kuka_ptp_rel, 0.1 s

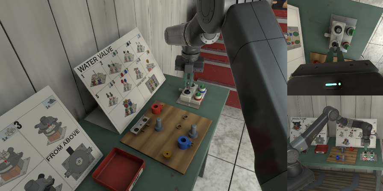R joints 15 66 46 0 68 25, 709 -243 90, 0 0 -100, -65 -76 0, 10. Torso joints 472. Camera 137 208 596, 73 -30 -62, -44 -90 -7

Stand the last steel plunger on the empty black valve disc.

PTP_REL {A1 0.05, A2 0.09, A3 -0.03, A4 0.00, A5 -0.06, A6 -0.05}
GRIP(0.4)
